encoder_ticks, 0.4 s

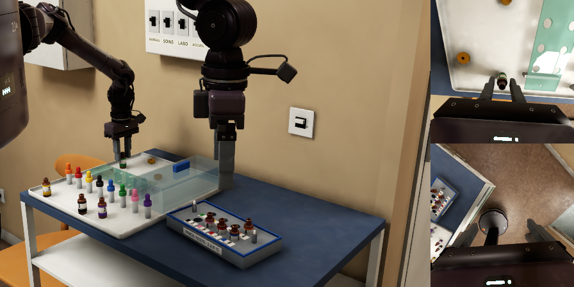R joints 135 33 -130 98 -72 34 148, 505 -199 355, 0 0 -100, 0 -100 0, 110. L joints 95 95 -135 65 -52 15 24, 234 697 51, 0 0 -100, -67 -74 0, 33. Torso joints 893. Base. Camera 452 -897 620, 6 95 -31, 100 -5 2
3581,2418,565,3165,1228,2438,3729,110,3124,3127,510,2792,1460,2223,2320,33,893,0,0,2048

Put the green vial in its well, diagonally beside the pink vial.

3581,2418,565,3165,1228,2438,3729,110,3111,3113,490,2787,1491,2239,2339,33,893,0,0,2048
